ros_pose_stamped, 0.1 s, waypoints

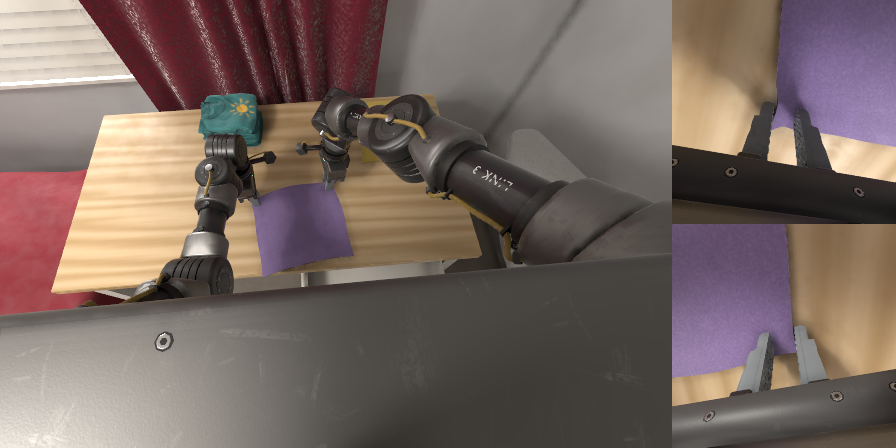R 576 -24 866, -8 16 -98, 99 15 -5, 23. L 543 189 865, -4 -6 -100, -99 -15 5, 22. Base. Camera 108 -6 1616, 40 -4 -91, -9 -100 0
right_pose: {position: {x: 0.5758, y: -0.0238, z: 0.8659}, orientation: {x: -0.650, y: -0.755, z: -0.037, w: 0.083}}
right_gripper: {position: 0.0227}
left_pose: {position: {x: 0.5432, y: 0.1886, z: 0.8647}, orientation: {x: 0.758, y: -0.651, z: 0.003, w: 0.038}}
left_gripper: {position: 0.0223}
base: {forward: 0.0000, left: 0.0000, turn_left: 0.000}

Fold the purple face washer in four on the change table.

right_pose: {position: {x: 0.5739, y: -0.0245, z: 0.8647}, orientation: {x: -0.650, y: -0.755, z: -0.037, w: 0.083}}
right_gripper: {position: 0.0176}
left_pose: {position: {x: 0.5403, y: 0.1879, z: 0.8626}, orientation: {x: 0.758, y: -0.650, z: 0.001, w: 0.040}}
left_gripper: {position: 0.0174}
base: {forward: 0.0001, left: 0.0000, turn_left: 0.000}
